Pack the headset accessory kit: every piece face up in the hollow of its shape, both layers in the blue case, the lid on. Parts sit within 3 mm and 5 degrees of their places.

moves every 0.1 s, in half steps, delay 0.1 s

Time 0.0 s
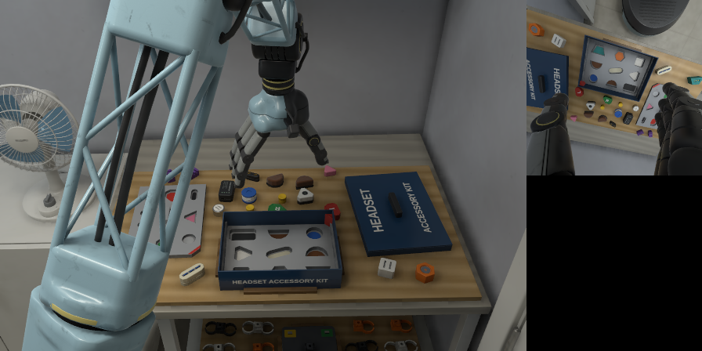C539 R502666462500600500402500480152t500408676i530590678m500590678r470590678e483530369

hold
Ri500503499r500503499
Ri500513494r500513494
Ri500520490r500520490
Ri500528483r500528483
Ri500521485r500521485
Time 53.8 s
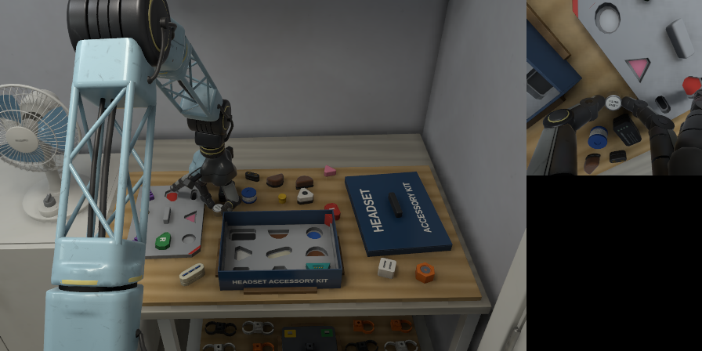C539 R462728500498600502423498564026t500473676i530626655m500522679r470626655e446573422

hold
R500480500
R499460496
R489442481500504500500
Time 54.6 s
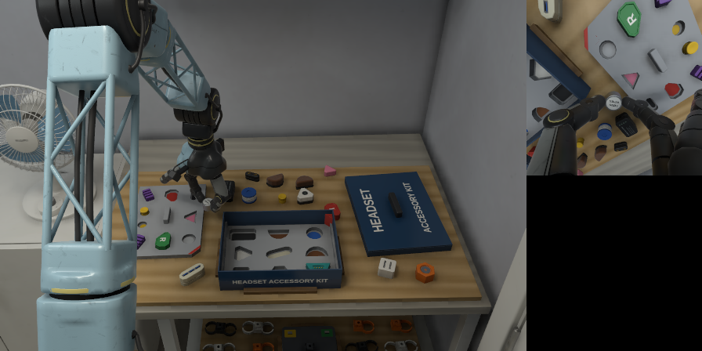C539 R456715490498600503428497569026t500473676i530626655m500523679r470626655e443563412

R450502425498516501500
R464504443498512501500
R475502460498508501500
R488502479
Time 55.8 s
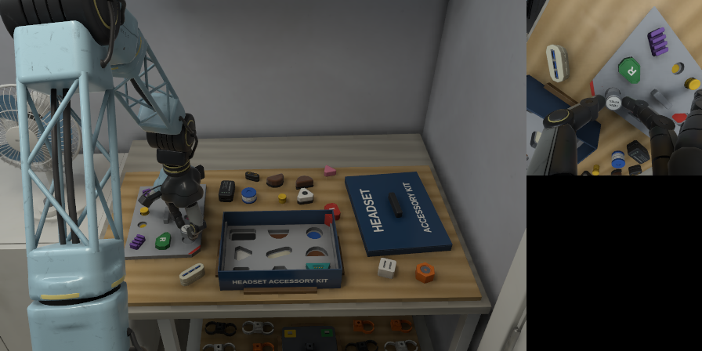C539 R445722474499600501436498577026t500473676i530626655m500523679r470626655e434558406

R502520499
R500510500
hold
R499500498
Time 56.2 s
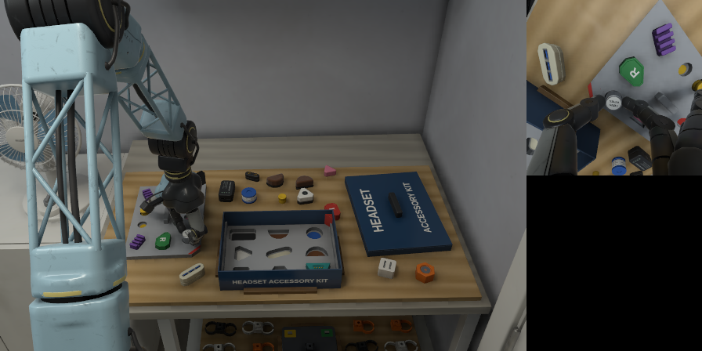C539 R446725474499600501436498577026t500473676i530626655m500523679r470626655e435560409

hold
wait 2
Rt500501500m500499500
Rt500501500m500499500
Rt500499500m500500499
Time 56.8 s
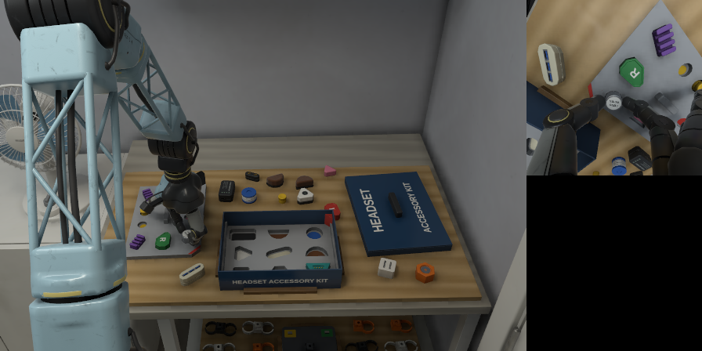C539 R445725474499600501436498577028t500473676i530626655m500524679r470626655e435560409

Rm500500499
Rt500499500m500501500
Rt500499500m500501500
Rt500495500m500505500
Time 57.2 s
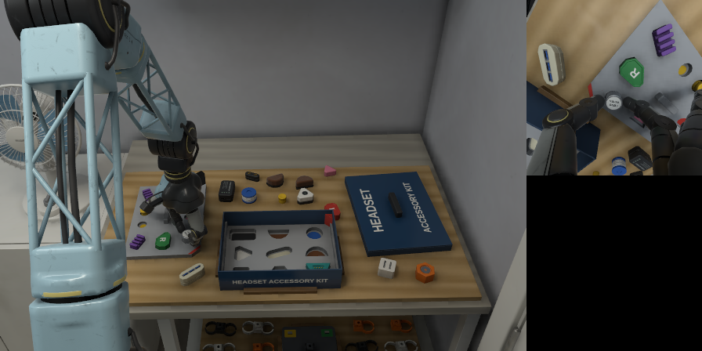C539 R445725474499600501436498577030t500471676i530626655m500525679r470626655e435560409

Rt500494500i500499501m500506500r500499501
Rt500496499m500504499
Rt500499499
Rt500501500i500499501r500499501
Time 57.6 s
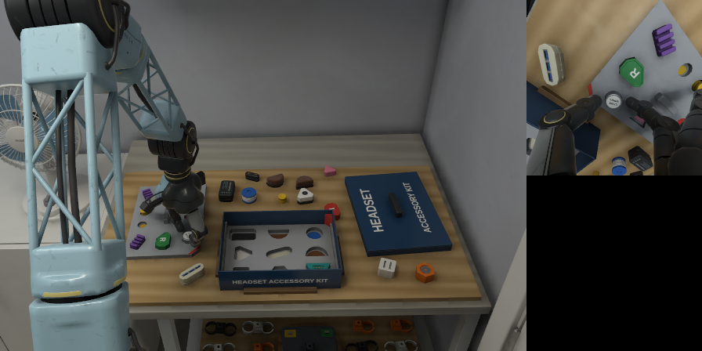C539 R445725474499600501436498577039t500467676i530625656m500530678r470625657e435560409

hold
Rt500501500
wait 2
R505480507500504500500t500496500m500504500
R511462519500512500500t500493500m500507500
R527460550503530501500t500490500m500510500
R544476578503548501500t500489500m500511500
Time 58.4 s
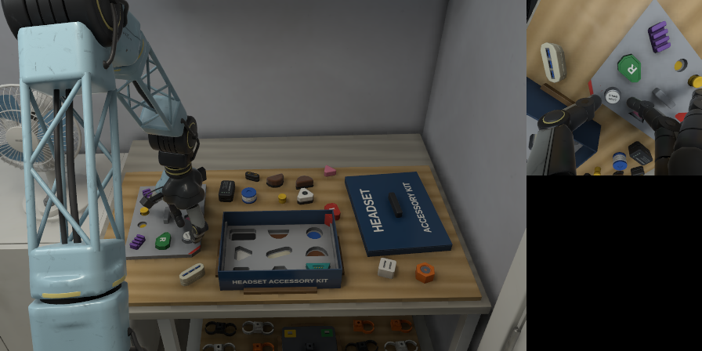C539 R446721476499600501439498579045t500465676i530625657m500533678r470625657e435559407

R557490600503562501500t500489500m500510500
R561494605503566501500
R559494602504564500500
R554496593504556499500
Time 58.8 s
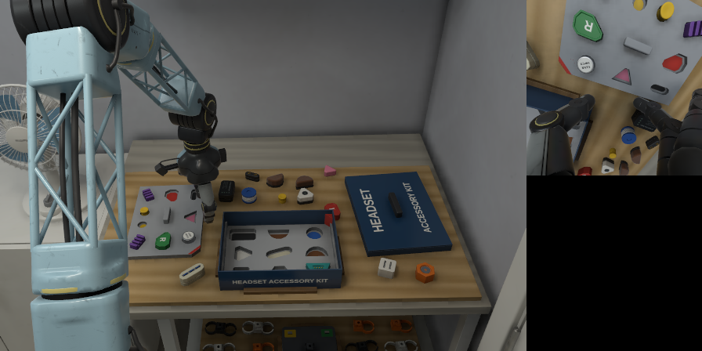C539 R457718494499600503476496597068t500453676i530625657m500545678r470625657e434565414

R540498573504544499500
R526498548504530499500
R513498523502514499500
R505498507502504499500
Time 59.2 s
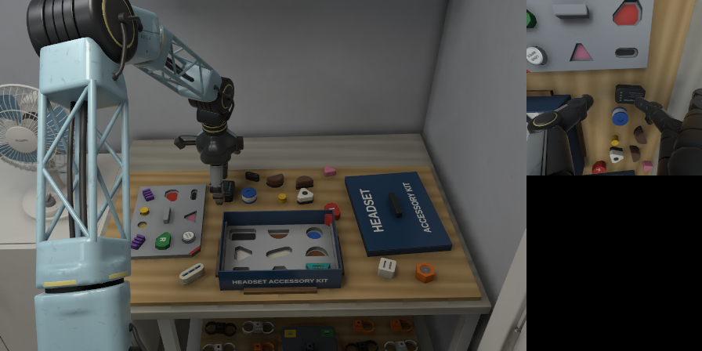C539 R466717510501600505509495599071t500452676i530625657m500546678r470625657e433574423

hold
hold
Rt500512500i500501499m500512500r500501498
Rt500512501
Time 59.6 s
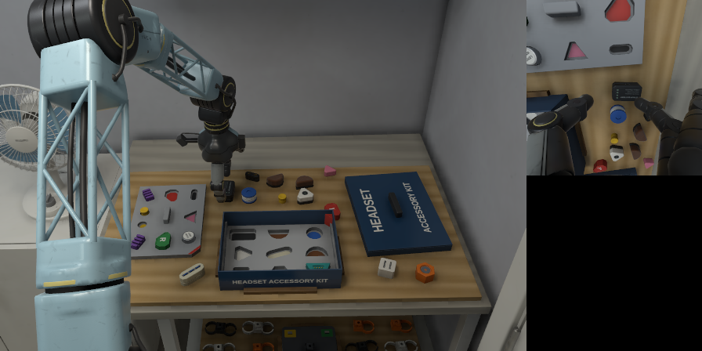C539 R467717511501600506511494599071t500452676i530625657m500546678r470625657e433574423

Rt500512501m500512500r500502498
Rt500512501i500501499m500512499r500501500
Rt500512500m500511499
Rt500513500m500509500r500500501
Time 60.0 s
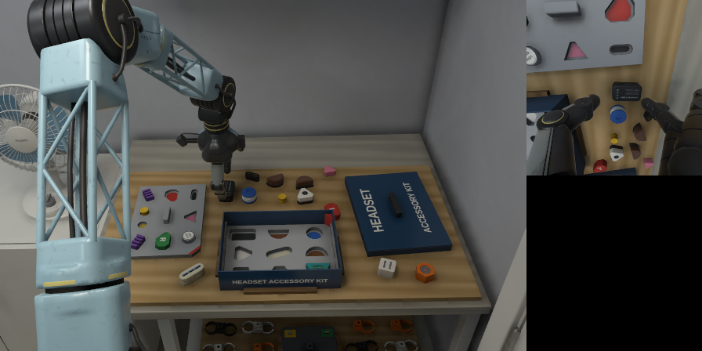C539 R467717511501600506511494599072t500465677i530626656m500560678r470627655e433574423

Rt500513499m500506500
Rm500505500r500501499
Rm500505500r500502498
hold
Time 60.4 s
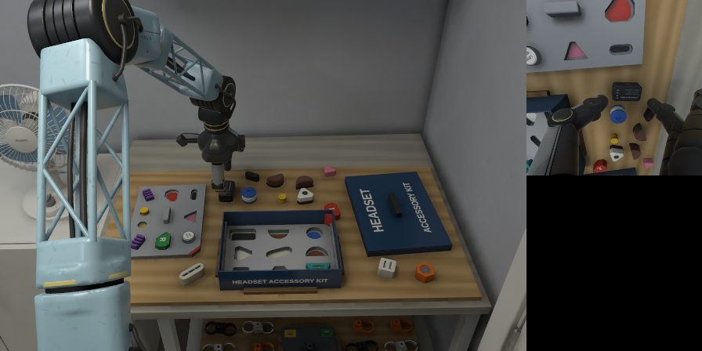C539 R467717511501600506511494599068t500479676i530626655m500570678r470626656e433574423

Rm500504501
Rm500504500
R500504500
R499524503m500501500e497516514
R500546504500498500500e498526522
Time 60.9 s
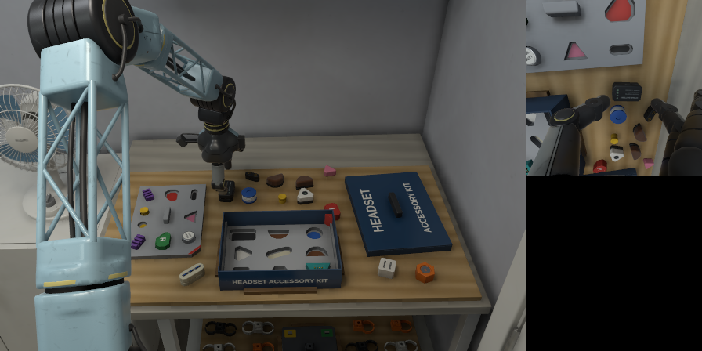C539 R467717511501600506511494599072t500481676i530626655m500576678r470627655e433575423

R501552502
R502542499
R500522500
R500508500
